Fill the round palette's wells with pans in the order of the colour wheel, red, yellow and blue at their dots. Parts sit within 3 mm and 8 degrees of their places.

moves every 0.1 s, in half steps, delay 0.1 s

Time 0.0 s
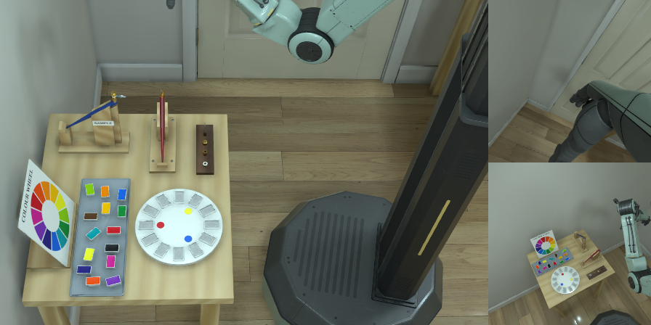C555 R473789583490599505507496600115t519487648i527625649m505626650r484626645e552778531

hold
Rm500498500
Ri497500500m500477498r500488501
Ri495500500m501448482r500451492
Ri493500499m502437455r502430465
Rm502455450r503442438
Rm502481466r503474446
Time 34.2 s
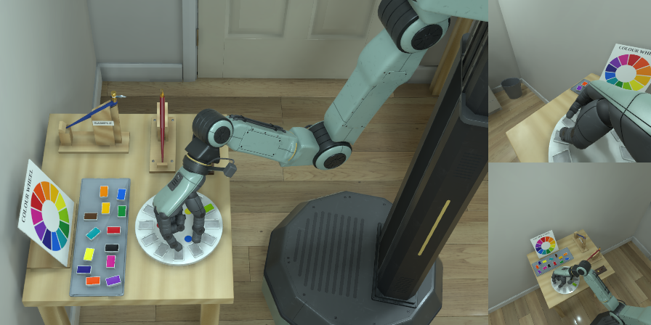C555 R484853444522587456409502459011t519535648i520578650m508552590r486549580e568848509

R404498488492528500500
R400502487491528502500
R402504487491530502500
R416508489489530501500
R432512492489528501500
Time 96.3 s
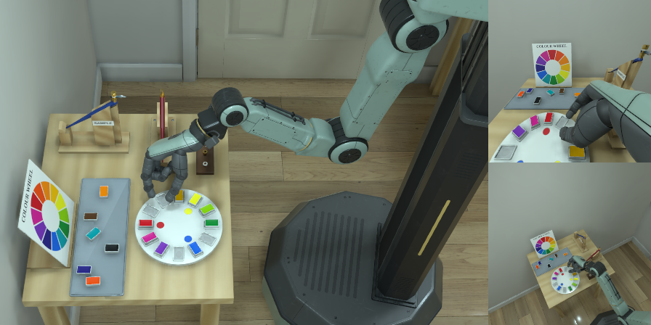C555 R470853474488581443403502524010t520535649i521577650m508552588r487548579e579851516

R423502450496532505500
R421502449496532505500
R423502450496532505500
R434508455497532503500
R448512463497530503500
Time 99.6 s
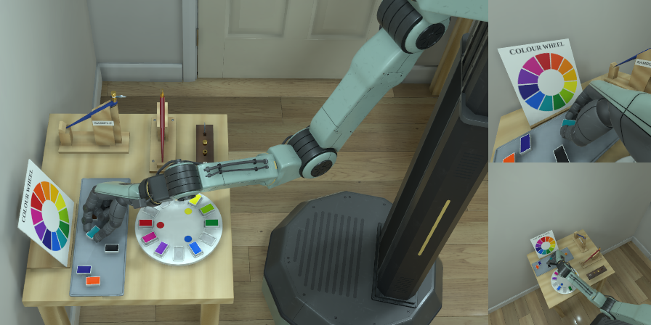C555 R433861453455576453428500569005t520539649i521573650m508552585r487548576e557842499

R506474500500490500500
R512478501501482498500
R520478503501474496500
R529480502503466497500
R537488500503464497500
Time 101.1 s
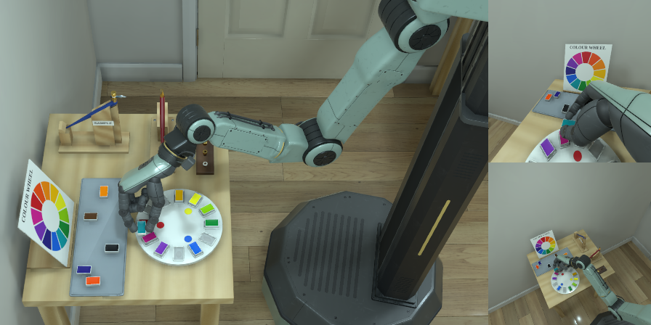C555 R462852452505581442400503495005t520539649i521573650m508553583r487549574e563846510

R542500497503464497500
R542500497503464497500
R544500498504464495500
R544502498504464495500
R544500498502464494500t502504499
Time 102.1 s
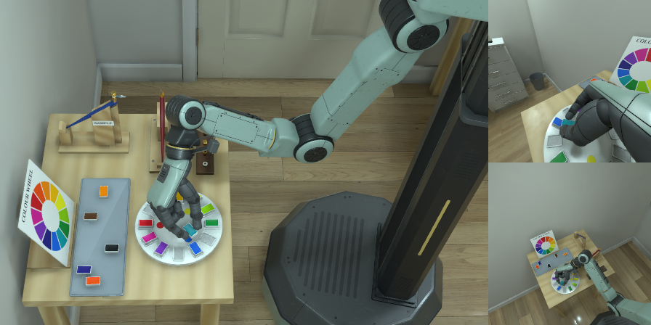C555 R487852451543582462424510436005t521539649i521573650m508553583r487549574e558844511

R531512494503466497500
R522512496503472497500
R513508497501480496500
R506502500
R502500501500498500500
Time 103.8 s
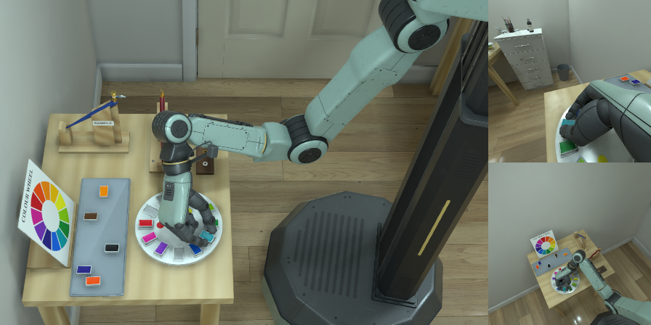C555 R497859451556581482451515414005t521539649i521573650m508553583r487549574e554842509

R503502505480498511500
R503502503486498506500
R504502501492500498500
R498502501494500490500
R495504503494500486500
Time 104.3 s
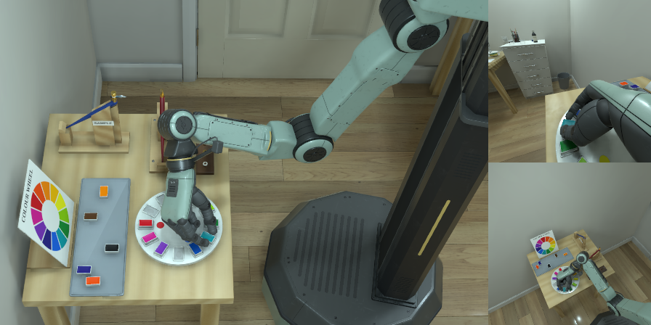C555 R497859451554580473451503413005t520539649i521573650m508553583r487549574e557844511

R498504501494500490500
hold
R500500500
hold
Rt500503500i500498500
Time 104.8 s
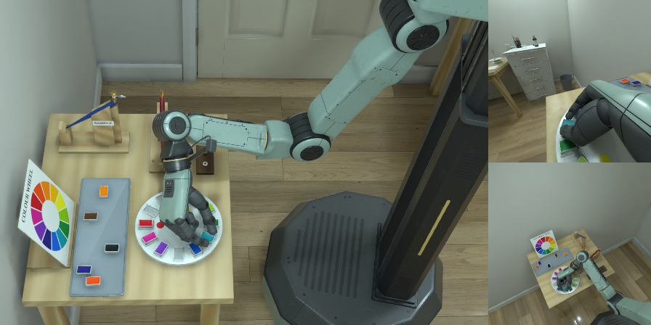C555 R497860451558576471452503413005t521539649i521573650m508553583r487549574e556843512

R500500500499500498500t500501500i500499500
Rt500500499i500501500
Rt500499500
Rt500499500i500501500
Rt500499500i500501500
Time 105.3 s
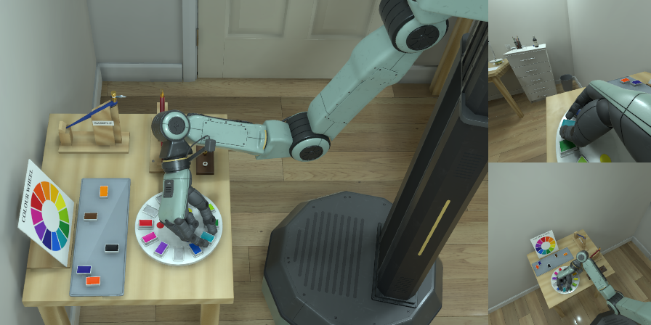C555 R497860451559575470452503413007t521537649i521574650m508553583r487549574e556843512

R500498500t500498500i500502500
R500492500m500500501r500500501
R500486500m500500503r500499503
R500480500t499499500i499501500m500499504r500499505
R498476499500502500500i499501500m500499504
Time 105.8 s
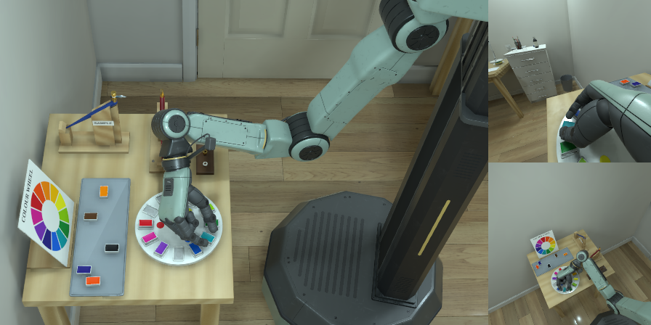C555 R497858451559575470452503413010t520536649i521576650m508552585r487549576e555843512

R488478497500510500500m500500503r500500503
R475484493500518500500
R458490486500528500500m499501502
R442492478499536502500
R427496470501538502500
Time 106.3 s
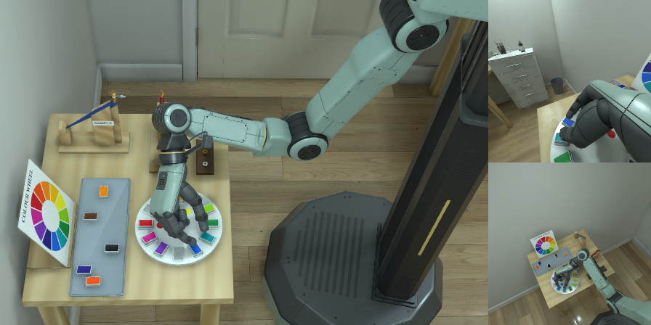C555 R490853448553575461437503422010t520535649i521577650m508552589r487548579e554842511

R418498467501538502500
R413500463501538504500
R411500463501538504500
R413500463501540504500
R413500463501540504500
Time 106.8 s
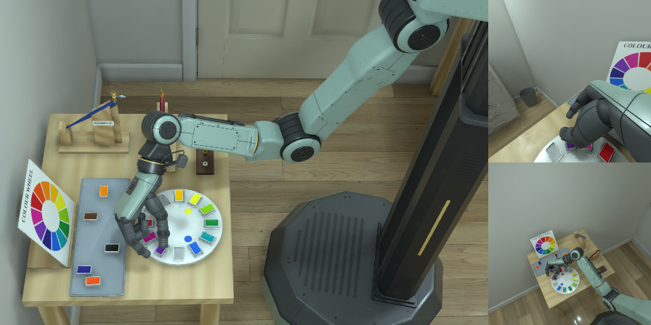C555 R468853439537577447416503445011t520535649i520577650m508552589r487548580e549839508

R413502463501540504500
R414504464501540504500
R428508468501540504500
R441510473501538504500
R460512481501530504500
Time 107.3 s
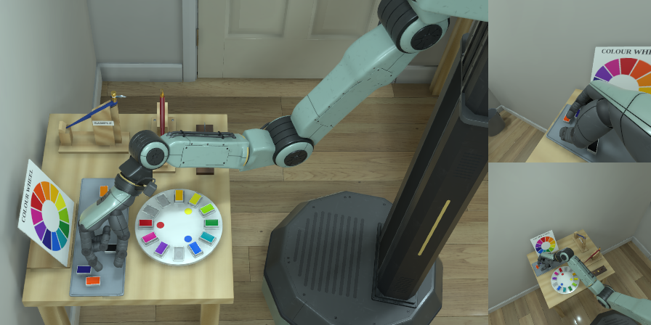C555 R442854429512578438402501482011t520535649i520577650m508552589r487548580e543835501

R474510489501522502500
R489506495
hold
hold
hold
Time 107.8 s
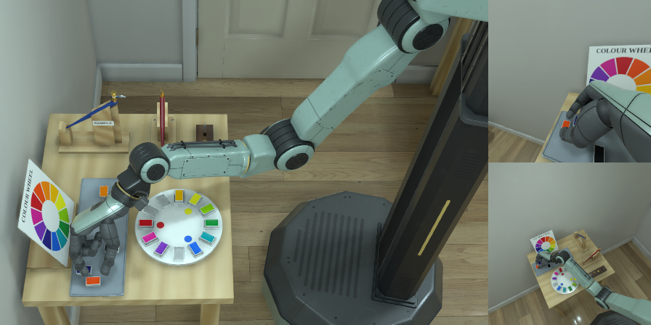C555 R437855426503578437400500495011t520535649i520577650m508552589r487548580e543834498

hold
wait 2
R497504495t500497500i500503500
R494508492t500493500i499507500
R492512490
R494514492500502500500
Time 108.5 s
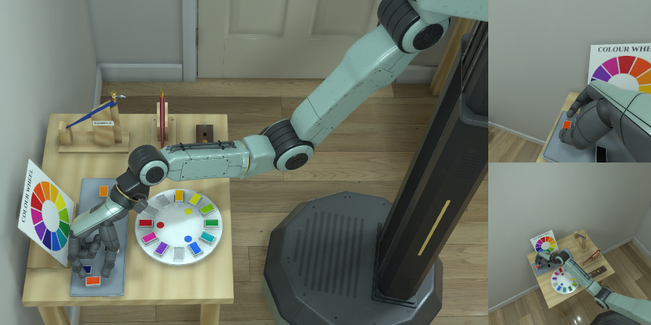C555 R436857425503578438400500495017t519531649i520582650m508553590r487548580e543833497

R497518495
R499520498
R498518499
R498512499
R500506500
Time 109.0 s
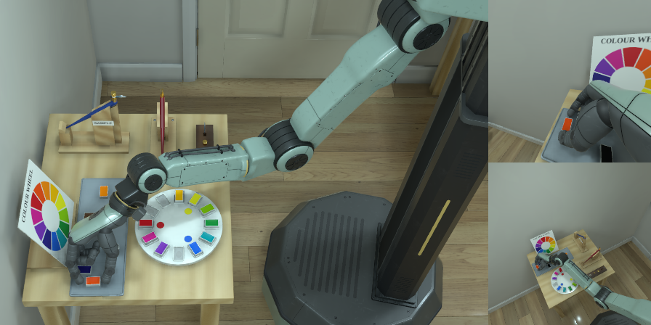C555 R436861424503578438400500496021t519528649i520584650m508553590r487548580e543833497

hold
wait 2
Rt499504500i500496500
Rt499506500i500495500
Ri500494500
Rt499505500i500494500
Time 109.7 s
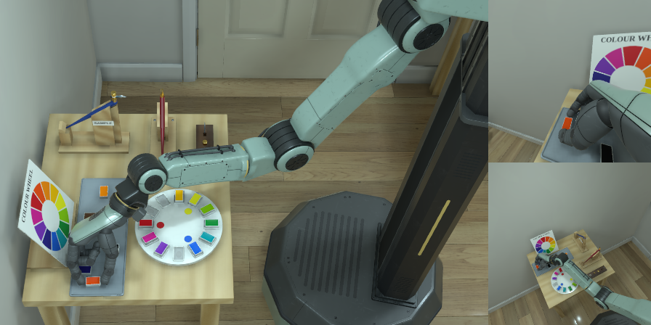C555 R436862424503578438400500496015t520532649i520581650m508552590r487548580e543833497

Rt499502499i500497499
Rt500504499i501496499m500500497r500500498
R500498500m500500496r500500496
R500490500t500506499i501495499
R500480500m500500496r500500497
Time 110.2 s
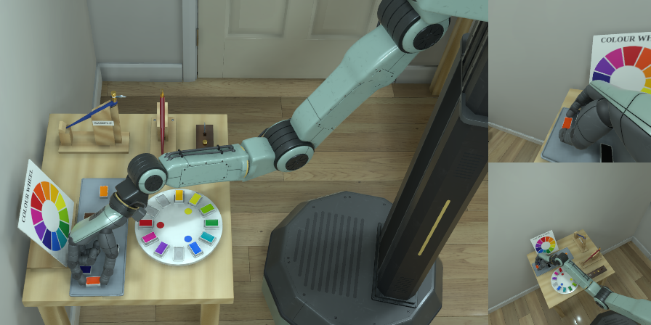C555 R436862424503578438400500496014t520532649i521579650m508553587r487548577e543833497

R500474500
R502472507500502500500r500501498
R510472515502508499500
R521476531503516497500
R533480546504522495500
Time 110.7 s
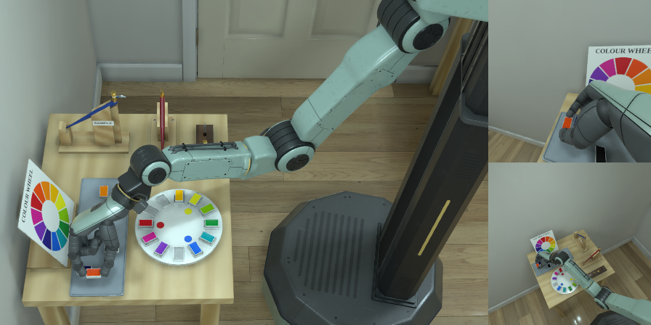C555 R437854427500579438400501500014t520533649i521579650m508553583r487549574e543834497

R541486561506524493500
R548494573506524493500
R552500581504524493500
R554502583506524493500
R554502583506524493500
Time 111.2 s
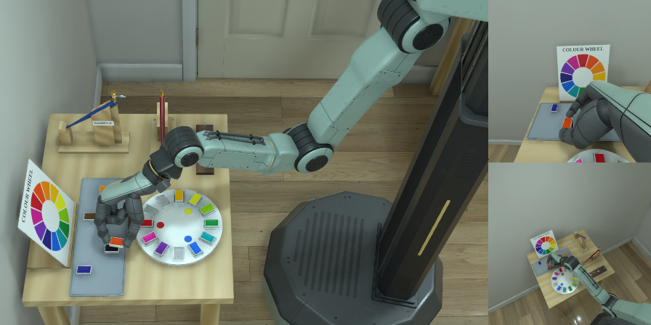C555 R448852443492581442402505522014t520533649i521579650m508553583r487549574e556842503

R554502581507524491500
R550506576507524491500
R543512564506526493500
R532514548506522493500
R523512531504516495500
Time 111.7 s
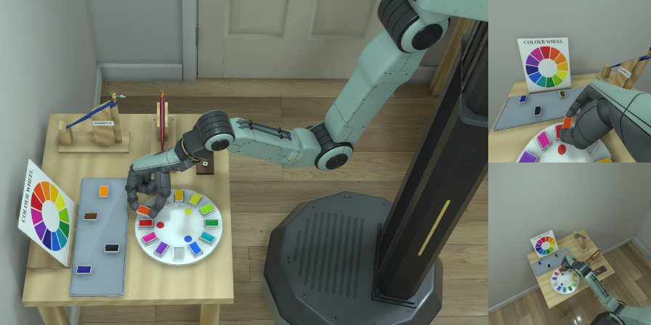C555 R462854466482585450412509547014t520533649i521579650m508553583r487549574e569848509

R512508518503510497500
hold
hold
hold
hold
hold
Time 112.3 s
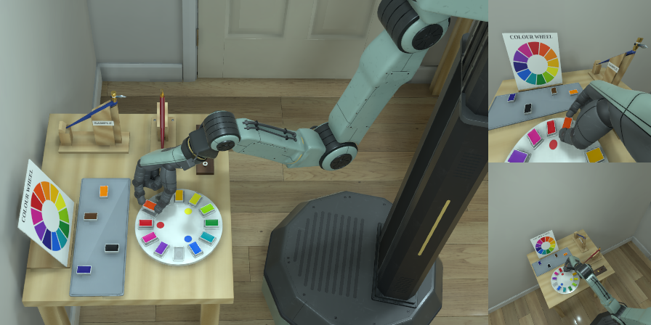C555 R464855470481586452415510552014t520533649i521579650m508553583r487549574e572849510

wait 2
R502510501
R502516501500502500500t502505499m500500499
R502516501
R500510500
R500506500
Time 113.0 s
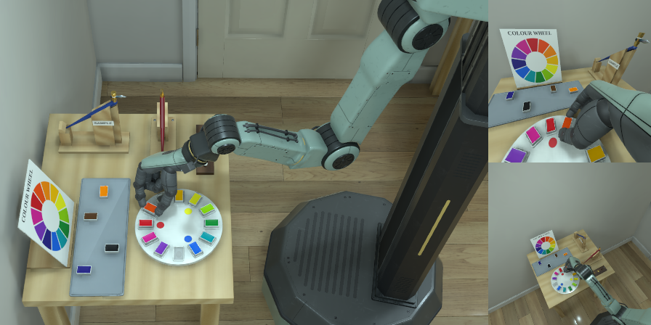C555 R465858470481586453416510553014t521533649i521579650m508553583r487549574e574849510

R498502501501500502500
R500500500504500507500
R503502497507498512500
R503502497503498511500
R502502499496500507500
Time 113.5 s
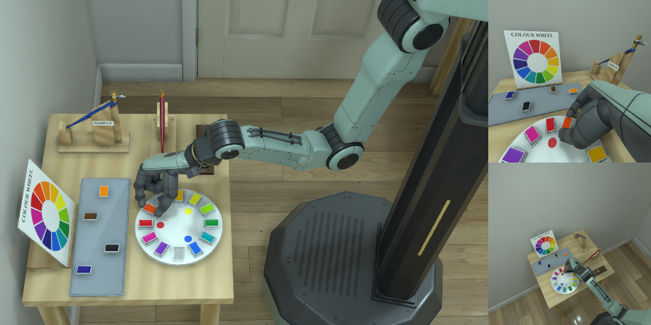C555 R464859469476586455415503552014t521533649i521579650m508553582r487549574e576850511

R501504502485500508500
R503508505478500511500
R503506505485500508500
hold
hold
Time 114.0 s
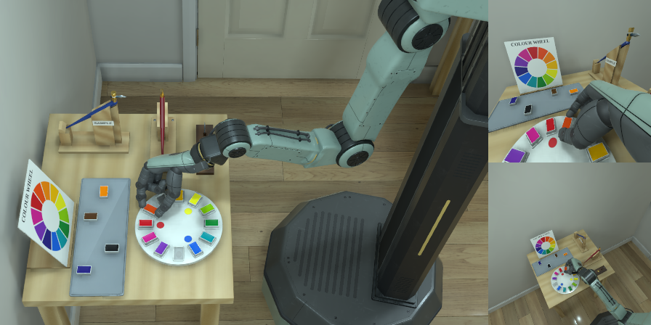C555 R465860470470579446415503552014t521533649i521579650m508553582r487549574e583852514

R500500500498500501500t500504499i500497499
R500500500496500501500t500501500i500499500
R499500502498502501500t500499500i500501500
hold
R500498500500500500500t500499500i500501500
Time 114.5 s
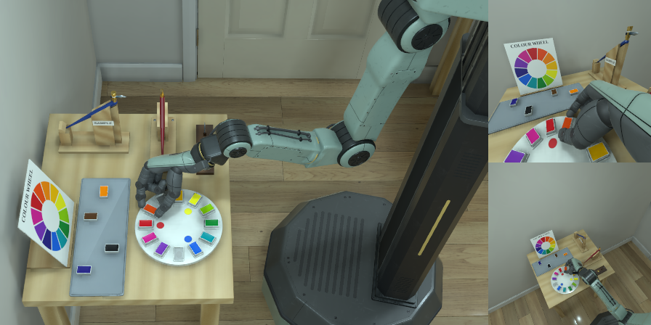C555 R465860470469577445415503552015t521532649i521580650m508553582r487549574e584852514

Rt500499500i500501500
R500492500t500497500i499503500
R500486500i499504500m500500502r500500502
R500478500t499497500m500500503r500499504
R500476500500502500500t499499500r500499505
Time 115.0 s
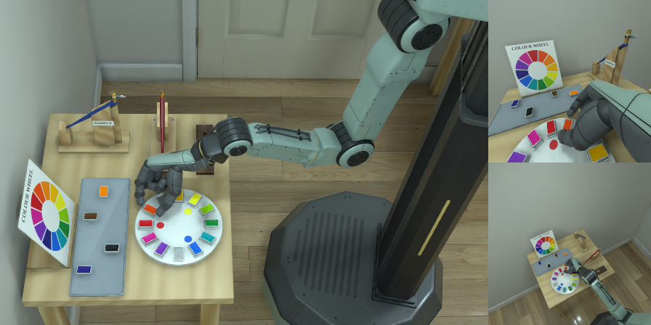C555 R465857470469577444415503552020t521529649i520584650m508553583r487549575e584852514

R498480501500510500500m500500503
R491488504500518500500m500500503r500500502
R484490504499526502500
R478492506501534502500m500500503
R471496509502536501500
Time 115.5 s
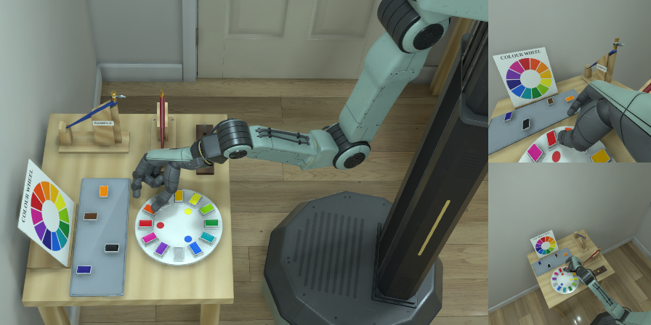C555 R462853471460577450424503565021t520528649i520585650m508552588r487548579e581851512

R466500511502536501500
R465500513501538502500
R465500513499538502500
R464500511500536500500
R464500511502536501500
